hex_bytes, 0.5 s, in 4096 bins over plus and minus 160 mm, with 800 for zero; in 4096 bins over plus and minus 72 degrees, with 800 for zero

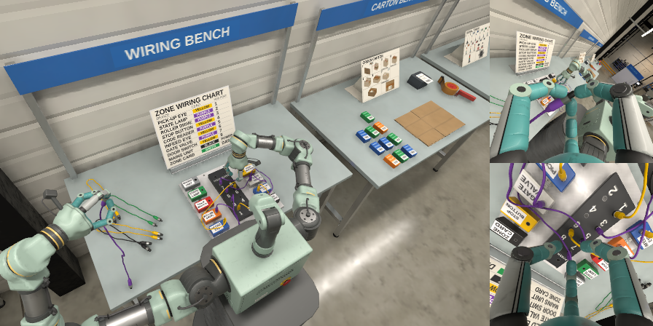R 64 1168 882, 0 100 0, -66 0 -75, 34, tips 0 -25 146, 21 12 146, -21 12 147. L -309 743 466, 49 17 85, 39 -92 -4, 13, tips 0 14 131, 13 -8 131, -13 -8 131. Base. Camera 1332, 7 77 63, 100 -9 0

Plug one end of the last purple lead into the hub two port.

800800800800800800C2980080080080080080080080080076F68F841800800800FF2800800800800800800800800800800800800
